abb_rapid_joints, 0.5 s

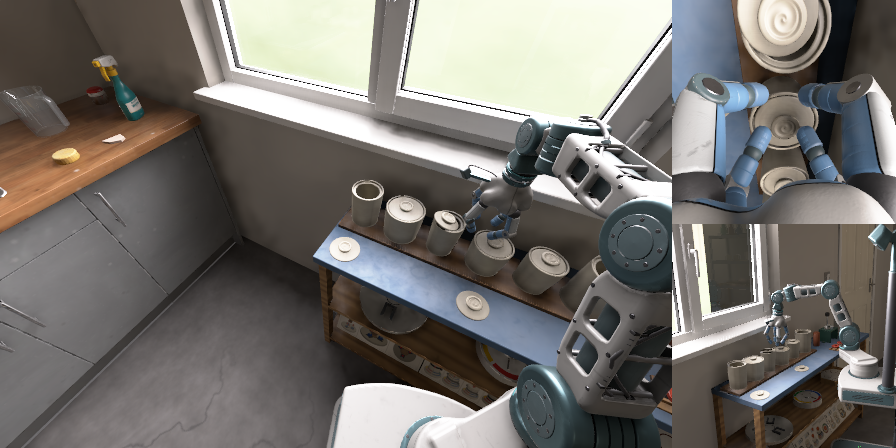R joints 55 -62 16 89 0 70 68, 566 -88 924, 9 1 -100, 48 -88 3, 48, tips 0 -34 157, 32 0 157, 0 33 157, -33 0 157. Torso joints 472. Base. Camera 17 180 1443, 66 15 -74, 22 -97 0
MoveAbsJ [55.5,-62.3,16.0,89.4,0.2,69.7,68.2], vmax, fine, tool0;
g_MoveTo 48.3;
Set_thumb [0.0,-33.8,157.1];
Set_index [32.4,0.0,157.0];
Set_middle [0.0,33.5,157.4];
Set_ring [-33.1,0.0,157.0];
Set_torso [472.0];
Set_base [0.0,0.0,0.0];

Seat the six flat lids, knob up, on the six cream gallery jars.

MoveAbsJ [49.8,-68.0,10.2,91.0,6.3,64.7,73.7], vmax, fine, tool0;
g_MoveTo 48.0;
Set_thumb [0.0,-33.6,157.0];
Set_index [32.9,0.0,157.6];
Set_middle [0.0,33.2,157.6];
Set_ring [-32.9,0.0,157.1];
